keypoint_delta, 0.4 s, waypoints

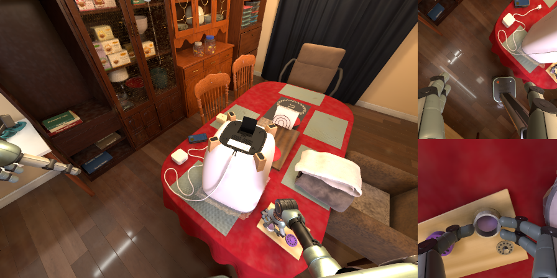R 320 903 263, 0 100 0, -50 0 86, 38, tips 0 -29 129, 12 26 130, -12 27 131. L -407 339 218, 4 97 25, 100 -5 3, 126, tips 0 75 145, 12 -74 147, -12 -74 147. Base. Camera 929, 0 71 70, 100 0 0

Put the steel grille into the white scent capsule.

R501493502503501497499501504t500499500i500502500m500502500 L500500500500500500500500500 B500500500
